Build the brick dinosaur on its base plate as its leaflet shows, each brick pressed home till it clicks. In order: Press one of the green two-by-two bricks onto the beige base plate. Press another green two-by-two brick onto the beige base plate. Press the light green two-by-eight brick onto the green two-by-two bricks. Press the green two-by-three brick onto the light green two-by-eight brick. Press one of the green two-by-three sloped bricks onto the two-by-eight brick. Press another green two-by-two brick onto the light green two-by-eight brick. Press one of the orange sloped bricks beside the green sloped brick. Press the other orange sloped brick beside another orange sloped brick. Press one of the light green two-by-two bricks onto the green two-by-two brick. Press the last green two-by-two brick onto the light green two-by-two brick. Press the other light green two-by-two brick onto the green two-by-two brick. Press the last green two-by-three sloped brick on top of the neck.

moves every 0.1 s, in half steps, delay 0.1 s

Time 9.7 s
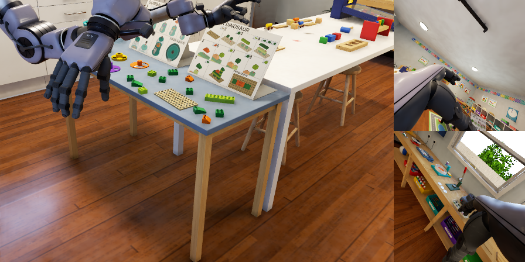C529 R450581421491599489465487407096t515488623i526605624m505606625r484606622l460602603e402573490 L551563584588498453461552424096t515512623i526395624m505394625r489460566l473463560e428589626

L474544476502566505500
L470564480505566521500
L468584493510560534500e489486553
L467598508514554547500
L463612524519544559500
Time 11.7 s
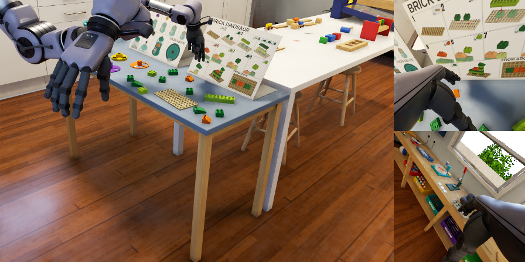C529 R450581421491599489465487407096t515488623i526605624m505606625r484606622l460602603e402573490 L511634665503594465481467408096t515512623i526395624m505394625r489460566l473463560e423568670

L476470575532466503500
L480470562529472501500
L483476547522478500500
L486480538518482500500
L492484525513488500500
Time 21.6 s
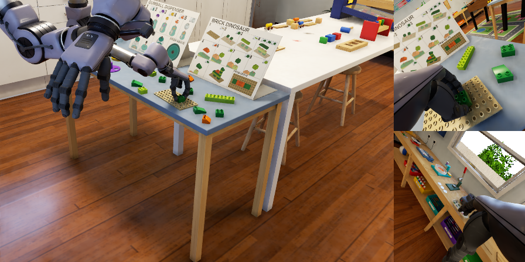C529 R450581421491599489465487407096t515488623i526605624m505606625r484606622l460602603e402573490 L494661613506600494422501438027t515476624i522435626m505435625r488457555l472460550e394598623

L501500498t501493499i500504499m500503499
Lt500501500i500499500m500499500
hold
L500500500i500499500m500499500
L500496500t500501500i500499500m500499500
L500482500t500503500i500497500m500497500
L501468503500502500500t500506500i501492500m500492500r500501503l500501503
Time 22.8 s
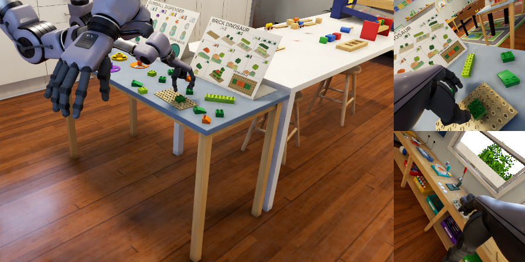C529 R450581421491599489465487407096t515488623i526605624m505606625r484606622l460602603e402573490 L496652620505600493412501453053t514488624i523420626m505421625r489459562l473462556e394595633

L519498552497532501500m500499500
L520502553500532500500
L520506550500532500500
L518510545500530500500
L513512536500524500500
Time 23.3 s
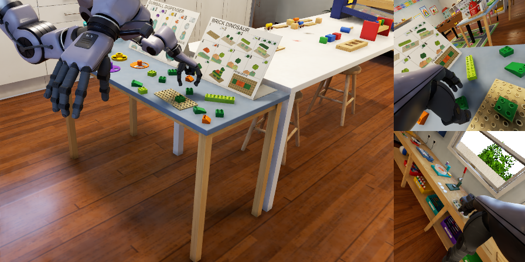C529 R450581421491599489465487407096t515488623i526605624m505606625r484606622l460602603e402573490 L502653633502600491402500482053t515487624i524419626m505420625r489460566l473462559e399587653

L507514521500516500500
L503514508498508499500
L501510503500504500500
hold
L500500500500500500500
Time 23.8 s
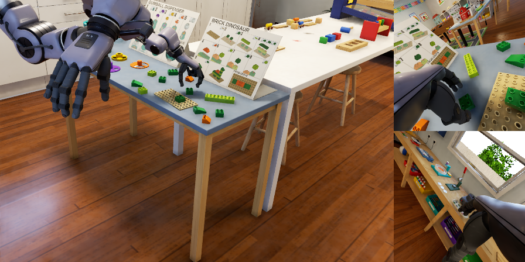C529 R450581421491599489465487407096t515488623i526605624m505606625r484606622l460602603e402573490 L503656637501600491400500493053t515487624i524419626m505420625r489460566l473462559e402584658

hold
L500502500t500498500i500502500m500502500
L500512500t500495500i500505500m500505500
L500522500i499506500m500505500
L498526499t500495500i499506500m500505500
L500522500t500496500i499506500m500505500
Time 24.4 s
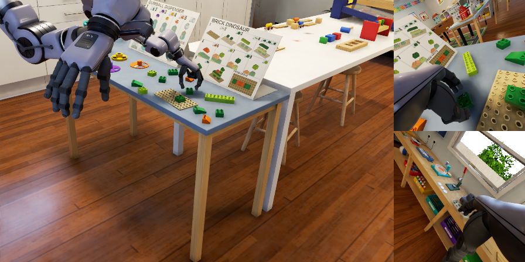C529 R450581421491599489465487407096t515488623i526605624m505606625r484606622l460602603e402573490 L503659637501600490400500493044t515483624i523424626m505424625r489460566l473462559e402585656

L500518500t500496500i499507500m500505500
L500512500t500496500i499507500m500505500
Lt500496500i499507500m500505500
Lt500496500i499507499m500505500
Lt499500500i500503499m500505500
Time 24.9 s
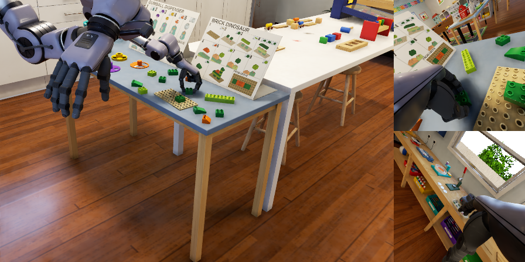C529 R450581421491599489465487407096t515488623i526605624m505606625r484606622l460602603e402573490 L503662637501600490400500493031t515478625i522434626m505432625r489460566l473462559e403587653

L499500502m500505500
Lt500497499i500503499m500501499
L500496500t501486497i499507498m500503498r500500499l500500499
L500488500500496500500t502476494i499511497m500507496r500500497l500500497
L496478498500492500500t503471492i499514496m500512496
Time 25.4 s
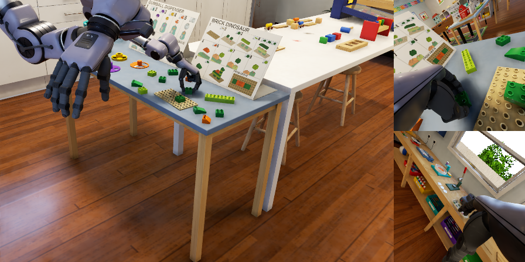C529 R450581421491599489465487407096t515488623i526605624m505606625r484606622l460602603e402573490 L503662637501600490400500493028t515478624i522436625m505434625r489460565l473462559e402586654

L487472491500482500500t503473492m500512496r500500497
L474470485500474500500r500500497l500500498
L466476478500470500500i499515495m500512495l500500498
L462484474500468500500r500500497l500500498
L460490473498468499500r500499497l500499498
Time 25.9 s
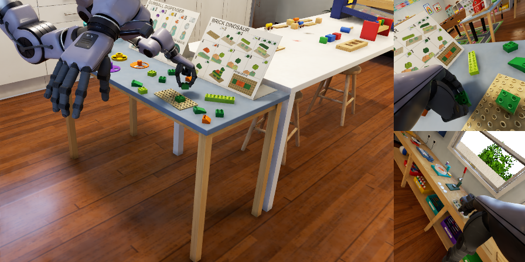C529 R450581421491599489465487407096t515488623i526605624m505606625r484606622l460602603e402573490 L497655634503600491404500472026t515476624i522436626m505435625r489460561l473462555e396587654

L458492472498468499500
L457496474500468500500r500499497l500499498
L458502472500468500500
L463510475499470502500
L473516482499476502500r500499499l500499499
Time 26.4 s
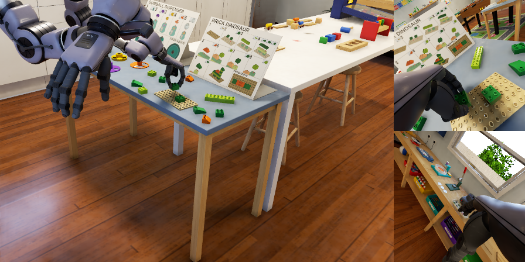C529 R450581421491599489465487407096t515488623i526605624m505606625r484606622l460602603e402573490 L486654627507599491416501445026t515476624i522436626m505435625r488458556l473461552e386591644

L487520491500486500500
L495520497
L500514500
L500506500
L500502500
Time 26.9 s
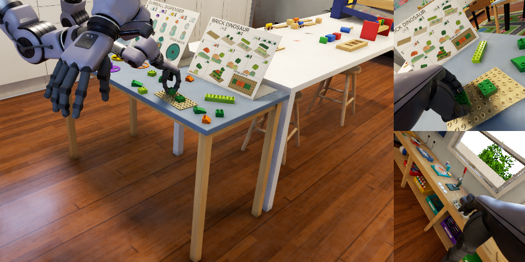C529 R450581421491599489465487407096t515488623i526605624m505606625r484606622l460602603e402573490 L484658625507599492422500438026t515476624i522436626m505435625r488457556l472460551e384594638

hold
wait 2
L503504499500496500500
L504506497499492497500
L502506496
L501504498
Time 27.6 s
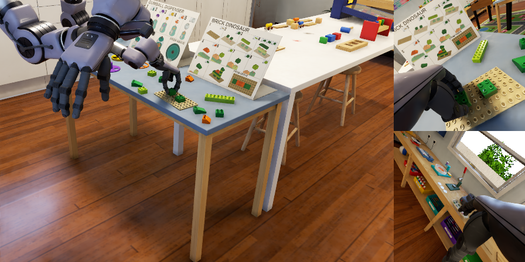C529 R450581421491599489465487407096t515488623i526605624m505606625r484606622l460602603e402573490 L484659625508599492423501436026t515476624i522436626m505435625r488457556l472460551e384594636

L502504501
L502504501
L499504502t504474492
L497506501
L497510501
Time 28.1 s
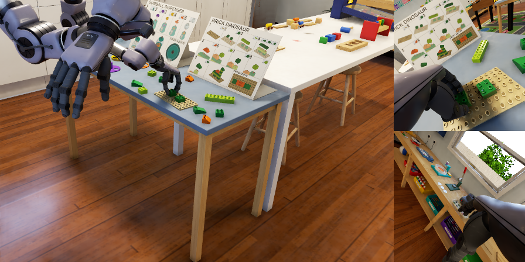C529 R450581421491599489465487407096t515488623i526605624m505606625r484606622l460602603e402573490 L484660625509599492424501435026t515476624i522436626m505435625r488457556l472460551e384594636

L498514499
L498518499
L498500499500500500500
hold
Lt502473492
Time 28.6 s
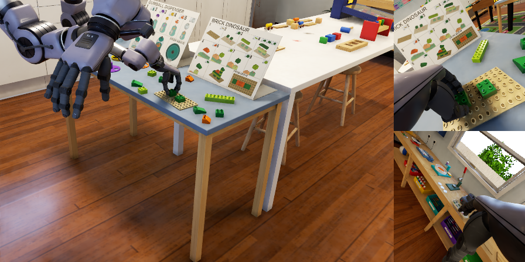C529 R450581421491599489465487407096t515488623i526605624m505606625r484606622l460602603e402573490 L484660625509599491424501435026t515477624i522436625m505436625r488457556l472460551e384594636

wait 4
L499502502t503469489i499516494m500513494
Lt504468489i499517494m500514494
L500506500
L500508500
L500512500
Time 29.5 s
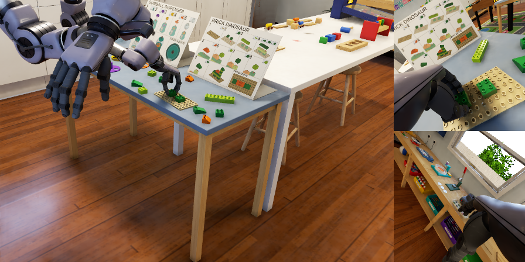C529 R450581421491599489465487407096t515488623i526605624m505606625r484606622l460602603e402573490 L484660625509599492424501435026t515477624i522436625m505436625r488457556l472460551e384594636

L497516501
L497516501
L498520499
L498520499
L498500499500500500500
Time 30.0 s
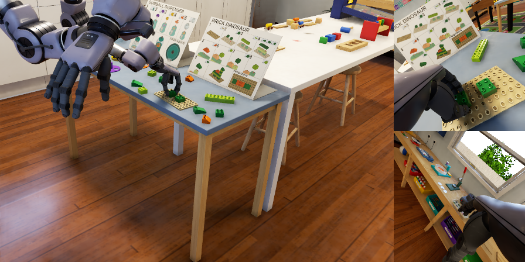C529 R450581421491599489465487407096t515488623i526605624m505606625r484606622l460602603e402573490 L484661625509599491424501436026t515477624i522437625m505436624r488457556l472460551e384594635

hold
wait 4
Lt502475493i499512496m500510496
L501500498t501491499i500504499m500504499
Lt500501500i500499500m500499500
hold
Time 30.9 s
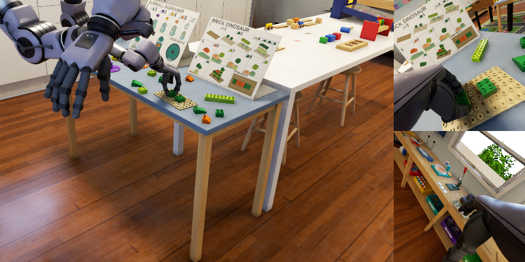C529 R450581421491599489465487407096t515488623i526605624m505606625r484606622l460602603e402573490 L484661625509599491424501436027t515477624i522436625m505436625r488457556l472460551e384594636

L500500500i500499500
L500496500t500501500m500499500
L500480500t500502500i500497500m500497500
L504466500500498500500t500506500i501491500m500492500r500501503l500501502
L527460500497488496500t500507500i501488500m500489500r500502506l500501504
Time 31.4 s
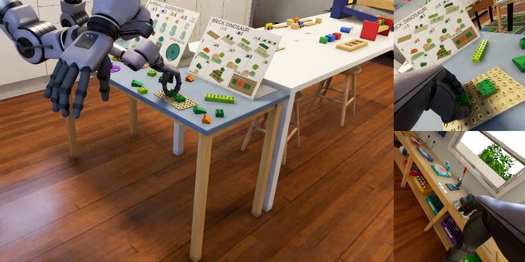C529 R450581421491599489465487407096t515488623i526605624m505606625r484606622l460602603e402573490 L484659625509599491424501436032t515480624i522434625m505433625r488457556l472460551e384594636

L551462497494476495500t500508500i501488500m500489500r500502508l500501504
L568472494492470494500t500503500l500501505
L576482496493468492500r500501504l500501504
L580492498494468490500l500501503
L579496495494468490500r500500502
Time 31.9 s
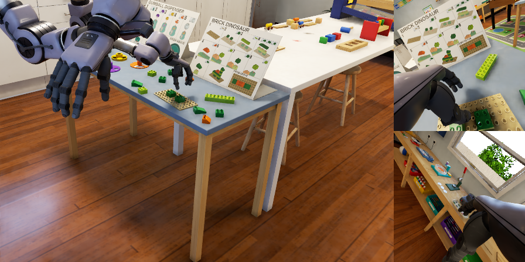C529 R450581421491599489465487407096t515488623i526605624m505606625r484606622l460602603e402573490 L498651624516598489439501421053t514488624i523420625m505420625r489460564l473462558e396596632

L579500495494466490500l500500501
L577502494494468490500
L579506495496468489500
L577510494496468489500
L568516494498470490500
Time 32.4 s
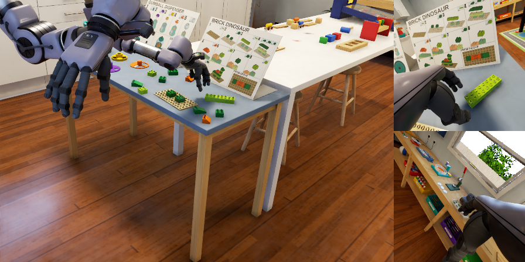C529 R450581421491599489465486407096t515488623i526605624m505606625r484606622l460602603e402573490 L519651623528595490465500406053t515487624i524420625m505420625r489460566l473462559e417594620

L554520496498476490500
L533520497499484493500
L513518500499492497500
L503512499500496500500
hold
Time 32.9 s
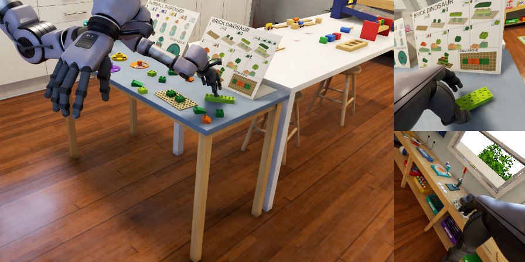C529 R450581421491599489465486407096t515488623i526605624m505606625r484606622l460602603e402573490 L532656622536593494483500401053t515487624i524420625m505420625r489460566l473462559e433589611

hold
hold
L498512504t500498500i500502500m500501500
L498524504t500495500i500505500m500505500
L501526503
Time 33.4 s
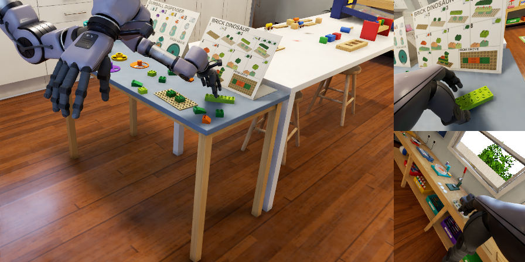C529 R450581421491599489465487407096t515488623i526605624m505606625r484606622l460602603e402573490 L532657622536593494484500401052t515487624i523420625m505420625r489460566l473462559e434588610

L502524501499500497500t500495500i500505500m500504500
L500516500t500496500i499505500m500504500
L497512501500500500500t500496500i500505500m500504500
Lt500496500i499505500m500504500
Lt500496500i499505500m500504500
